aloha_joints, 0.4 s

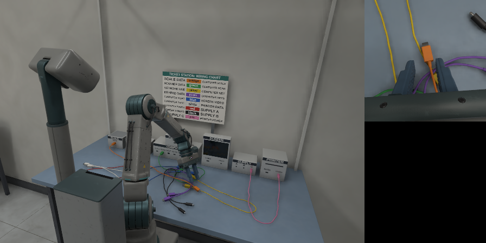R joints -27 22 -35 117 -18 59 125, 432 -113 56, -26 -43 -86, -86 51 0, 31. Torso joints 393. Base. Camera -502 -355 701, 89 30 -33, 33 -94 3
[-0.468, 0.382, -0.603, 2.038, -0.312, 1.031, 2.174, 0.28, 0.393, 0.000, 0.000, 0.000]

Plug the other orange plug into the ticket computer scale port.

[-0.426, 0.331, -0.591, 2.095, -0.297, 0.943, 2.088, 0.28, 0.393, 0.000, 0.000, 0.000]
